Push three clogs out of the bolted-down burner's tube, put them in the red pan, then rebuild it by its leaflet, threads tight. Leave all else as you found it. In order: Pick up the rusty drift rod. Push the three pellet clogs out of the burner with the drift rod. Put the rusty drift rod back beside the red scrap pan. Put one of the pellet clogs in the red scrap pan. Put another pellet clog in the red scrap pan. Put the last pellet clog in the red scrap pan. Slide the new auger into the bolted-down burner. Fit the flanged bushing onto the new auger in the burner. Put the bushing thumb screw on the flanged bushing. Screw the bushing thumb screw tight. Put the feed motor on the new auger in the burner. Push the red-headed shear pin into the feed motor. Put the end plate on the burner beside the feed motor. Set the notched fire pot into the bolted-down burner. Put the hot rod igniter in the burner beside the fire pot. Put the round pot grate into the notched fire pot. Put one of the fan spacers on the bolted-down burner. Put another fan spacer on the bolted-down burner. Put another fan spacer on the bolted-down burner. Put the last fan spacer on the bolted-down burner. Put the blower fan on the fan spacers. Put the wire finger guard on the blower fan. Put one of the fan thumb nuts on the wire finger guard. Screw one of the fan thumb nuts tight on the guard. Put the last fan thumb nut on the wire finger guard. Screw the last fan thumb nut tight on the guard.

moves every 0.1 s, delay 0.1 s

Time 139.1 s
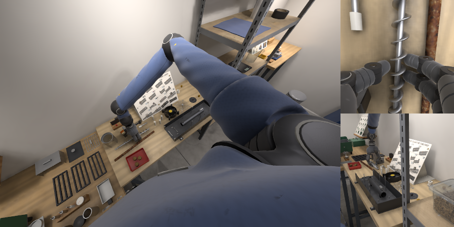C555 R431716345500600500558500419022t500475677i515519678m485520678e507566389 E476555

Ri500496500m500496500
Ri500496500m500496500
Ri500496500
Ri500495500m500496500
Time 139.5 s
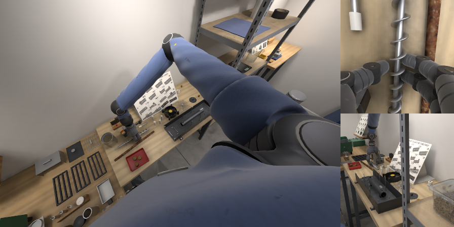C555 R431716345500600500558500419018t500475676i515515678m485516678e507566389 E476555

Ri500495500m500496500
Ri500501500m500496500
Ri500501500m500495500
Rt500504499i500496499m500498499
Rt500512496i500489496m500492496
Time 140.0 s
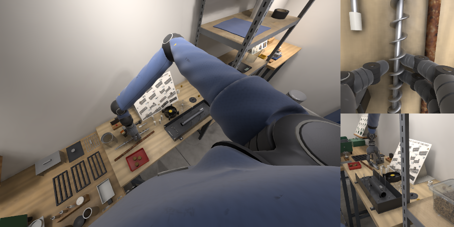C555 R431716345500600500558500419017t500474676i515514678m485513678e507566389 E476555

Rt500519493i500483494m500487494
Rt500521492i500483493m500485493
hold
Rm500485494
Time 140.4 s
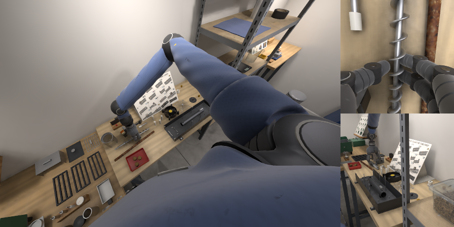C555 R431716345500600500558500419013t500477676i515512678m485512677e507566389 E476555

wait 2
R500487499
R500474499
R500460499
R504452499e511465506
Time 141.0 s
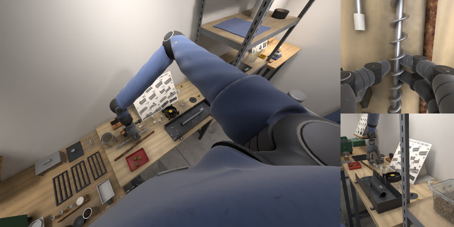C555 R432709345500600500558500419013t500477676i515512678m485512678e509560390 E476555

R518456501e522465509
R536469504
R549486506
R554498507
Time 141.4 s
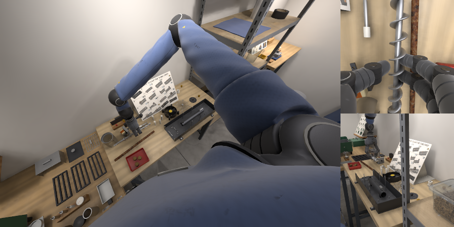C555 R440694346500600500558500419013t500477676i515512678m485512678e517549393 E476555

R555505507499499500500e551499509
R555505506
R555503506
R555504505
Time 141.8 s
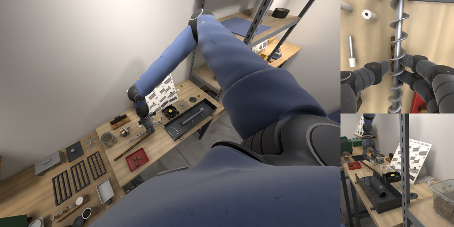C555 R466695349499600500559500419013t500477676i515512678m485512678e545548397 E476555

R556506504e557502501
R554509502
R547515497500499500500e564527495
R539523491e566551490
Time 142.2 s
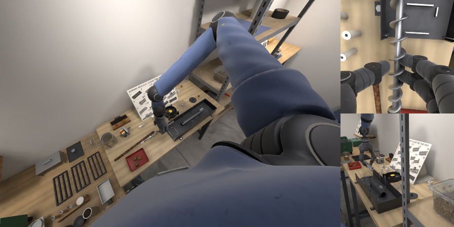C555 R489700351499600500559500420013t500477676i515512678m485512678e569555396 E476555

R523524492e542544491
R508521496e515526495
R499512498e503510499
R498503497500500500500e502502499
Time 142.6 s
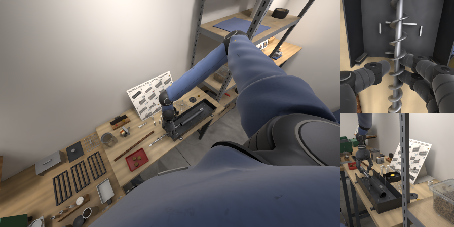C555 R497709349499600499560500420013t500477676i515512678m485512678e578566394 E476555

hold
R500497499
hold
hold
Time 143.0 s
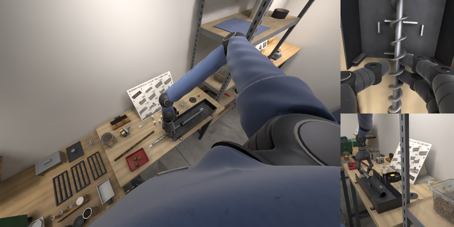C555 R497710349499600499560500420013t500477676i515512678m485512678e579567394 E476555

R504499501
R508499504
R510499505500501501500e524505493
R509499504m500484492e526507493
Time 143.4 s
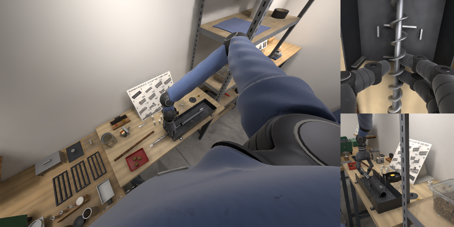C555 R499711350499600499560500420013t500477676i515512678m485512678e581567393 E476555

R506499502
hold
hold
hold
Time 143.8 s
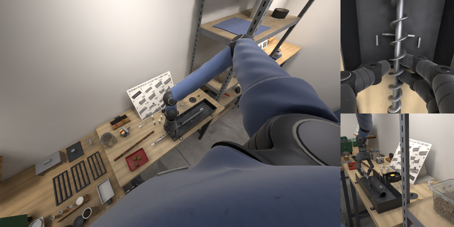C555 R501711352498600499559500419013t500477676i515512678m485512678e586568392 E476555

hold
hold
R502498500499500500500
R503498501
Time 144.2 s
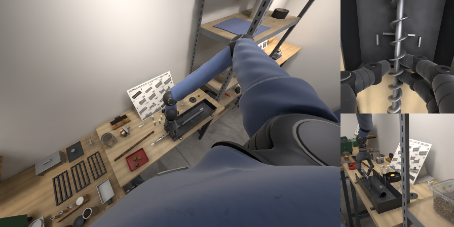C555 R502711352498600499559500419013t500477676i515512678m485512678e587568392 E476555

R504498502
R504498501
R504498501
R504498502
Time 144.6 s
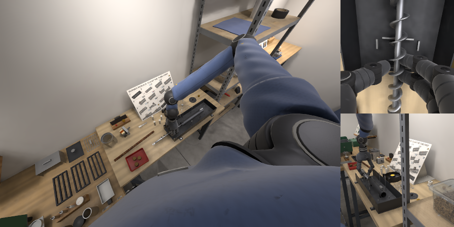C555 R503711353498600498559500419013t500477676i515512678m485512678e589568391 E476555

hold
hold
hold
R500498499
R502498501
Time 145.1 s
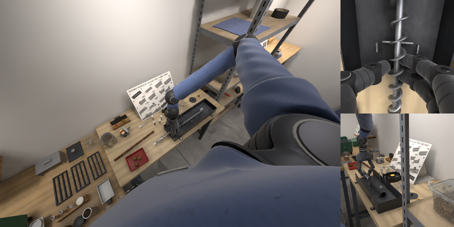C555 R504711354499600498559499419013t500477676i515512678m485512678e590568391 E476555

R504498502
R504498502
R504498502
R504498502
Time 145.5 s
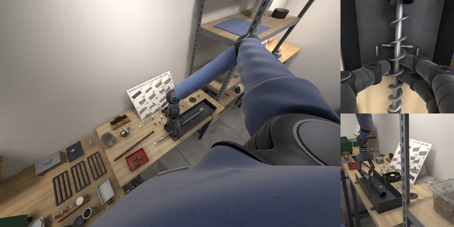C555 R506711355498600498559499420013t500477676i515512678m485512678e593567390 E476555

R504498502
R504499502
R504499502
R504498502
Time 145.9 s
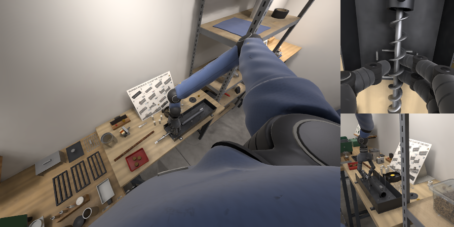C555 R508711356499600498559499419013t500477676i515512678m485512678e595567389 E476555

R504498502
R505498502
R500498499
hold
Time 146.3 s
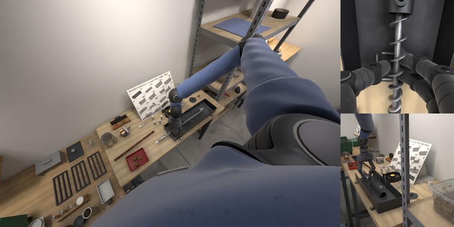C555 R509711357498600498559499420013t500477676i515512678m485512678e597567389 E476555

hold
hold
hold
hold
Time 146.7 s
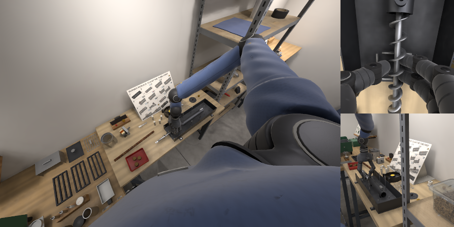C555 R509711357498600498559499420013t500477676i515512678m485512678e596567389 E476555

R498498498
R497497497
R497497496
hold
hold
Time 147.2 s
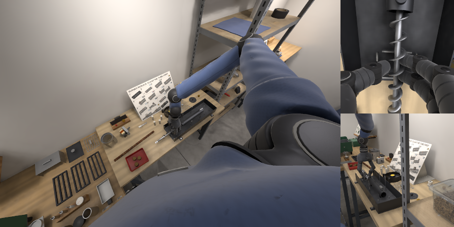C555 R508711356498600498559499419013t500477676i515512678m485512678e595567389 E476555

R499498499
hold
hold
R500498499
R502498501
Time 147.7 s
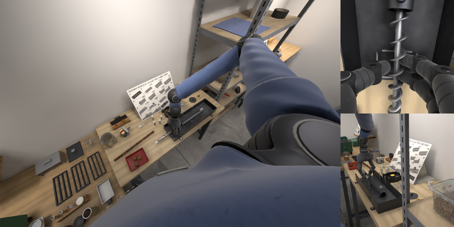C555 R508711356498600498559499419013t500477676i515512678m485512678e595567390 E476555

R504498502
R504498502
R504498502
R504498502
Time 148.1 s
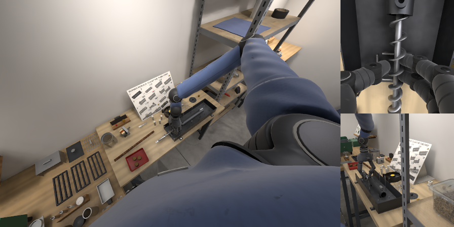C555 R509711358498600498559499419013t500477676i515512678m485512678e597567389 E476555

R504498502
R504498502
R504498502
R504498502
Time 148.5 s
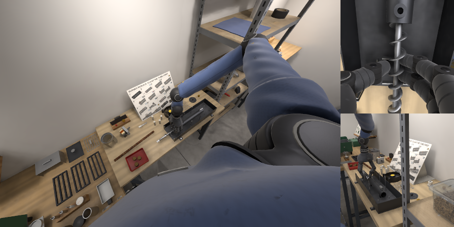C555 R511711359498600498559499420013t500477676i515512678m485512678e599566388 E476555

R503498502
R503498502
R504497502
R504497502
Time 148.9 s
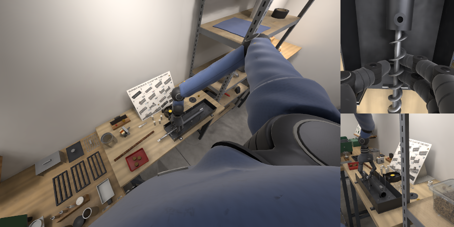C555 R513711360498600498559499420013t500477676i515512678m485512678e602566387 E476555

R504498502
R503498502
R503498502
R503498502
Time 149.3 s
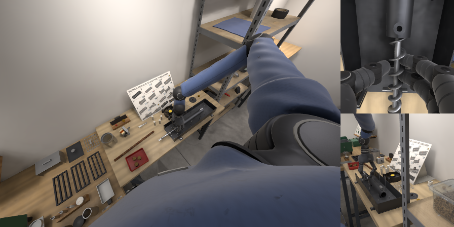C555 R515711362498600498559499419013t500477676i515512678m485512678e604565386 E476555

R504498502
R504498502
R504498502e515507493
R504498502e517509492
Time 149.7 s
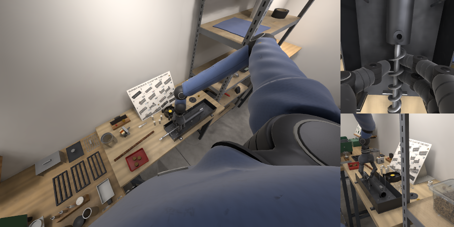C555 R517711363498600498559500420013t500477676i515512678m485512678e607566385 E476555

R504498501e511506494
R501498500501500500500e507502497
R499498499
hold
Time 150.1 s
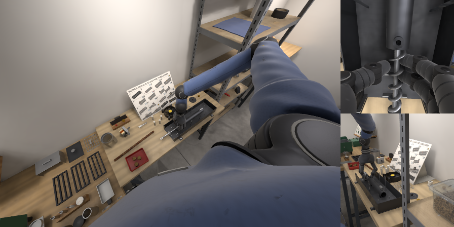C555 R518711364498600499559500419013t500477676i515512678m485512678e609568384 E476555

hold
Rt500510497i500491497m500492497
Rt500499500i500499500m500499500
Rt500498500i500501500m500501500
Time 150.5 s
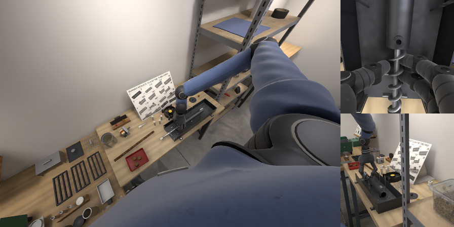C555 R518711364498600499559500419014t500476676i515512678m485513678e609568384 E476555

R499499499t500498500i500503500m500503500
Rt500497499i500504499m500504499
Rt500493500i500512500m500513500
Ri500514500m500515500
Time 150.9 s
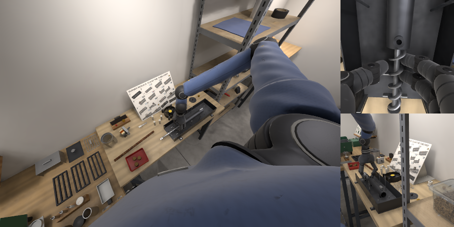C555 R517711364498600499559500419023t500472676i515517678m485517677e609568384 E476555

Rt500497500i500511500
Rt500502500i500505500m500505500
Rt500504500i500501500m500500501
Rm500498500
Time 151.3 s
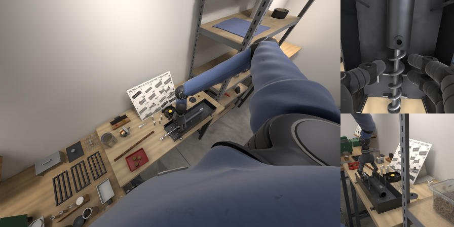C555 R517711364498600499559500419035t500470676i515527678m485528678e609568384 E476555

hold
hold
hold
R499487498
R496477496t500503500i500496500m500496500
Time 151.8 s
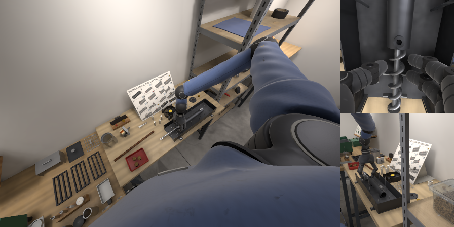C555 R518710364498600499559500419033t500472676i515527678m485527678e609568384 E476555

R484479487t500502499i500497499m500498499
R471488477t500508498i500493498m500494498
R463495472500499499500t500501500i500498500m500499500e453506516
R460499470501499498500t500506499i500495499m500495499e447508518
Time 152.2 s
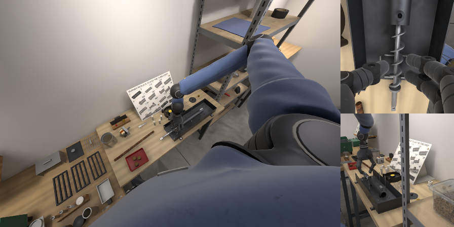C555 R507703356498600499560500420022t500477675i515522677m485522677e598567389 E476555

R460500469t500498501i500501501m500501501e445510515
R463501470t500503500i500498500m500499500e449512510
R474508478t500497501i500502501m500502501
R485516487t500498501
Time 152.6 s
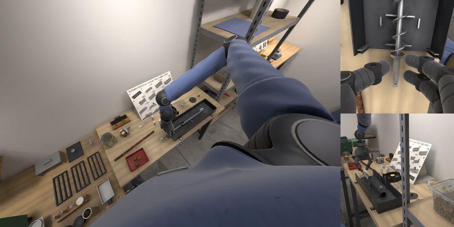C555 R493705345500600500560500420021t500478676i515521678m485522677e577572394 E476555

R494519493500500500500
R497517496
R498510498i500501500
R499503499
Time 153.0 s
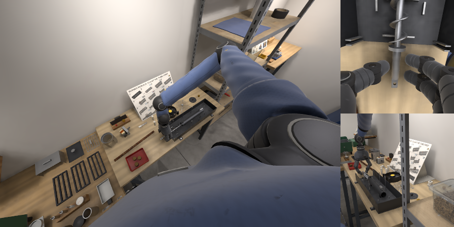C555 R491712343500600500560500420024t500476676i515522678m485523678e573578393 E476555

hold
hold
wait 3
Rt500504500i500496500m500497500
Rt500505500i500495500m500496500
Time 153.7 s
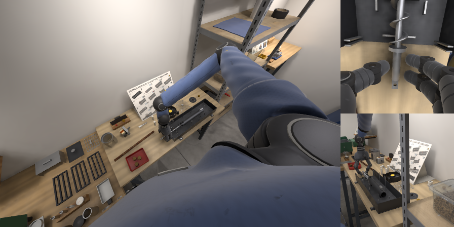C555 R491712344500600500560500420024t500476677i515523678m485522678e573578393 E476555

Ri500495500
Rt500505500i500495500m500496500
Rt500505500i500495500m500496500
Rt500505500i500495500m500496500
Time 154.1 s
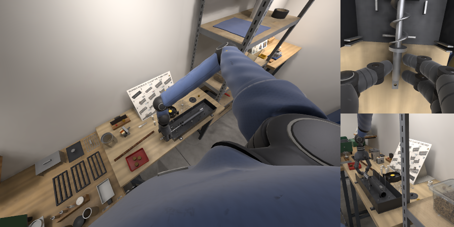C555 R491712344500600500560500420013t500482677i515517678m485518678e573578393 E476555

Rt500499500i500498500m500496500
Rt500499500i500500499m500499501
Rt500507497i500495498m500496499
Rt500515494i500490496m500493497
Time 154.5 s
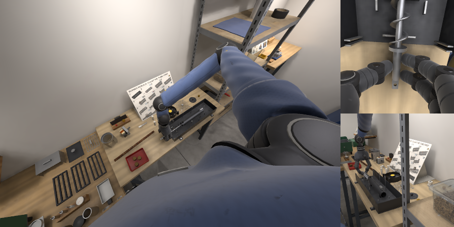C555 R491712344500600500560500420012t500481677i515516678m485516678e573578393 E476555

Rt500520492i500486495m500488494
Rt500518492m500488494
hold
Rt500516493
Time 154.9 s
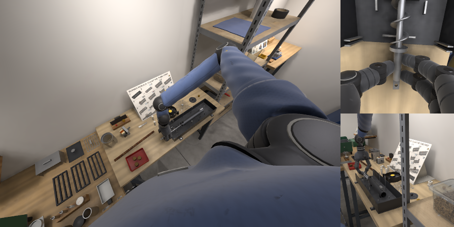C555 R491713344500600500560500420008t500485676i515515678m485515677e573578393 E476555

hold
R500498499
R503496501
R507493504501500500500
R512494508
R515497510
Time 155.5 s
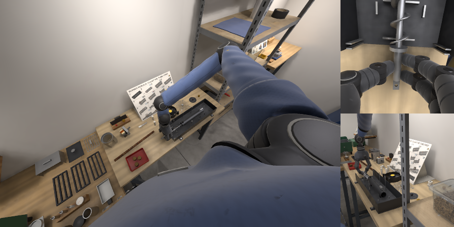C555 R493711345500600501560501420008t500485676i515515678m485515677e577576393 E476555

R517499511e524493496
R516498511
R516498512
R516499511
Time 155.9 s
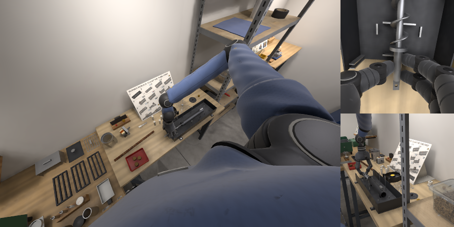C555 R500711350500600501560500420008t500485676i515515678m485515677e586573391 E476555

R516499511
R515498511
R516498512
R516499511e522493494
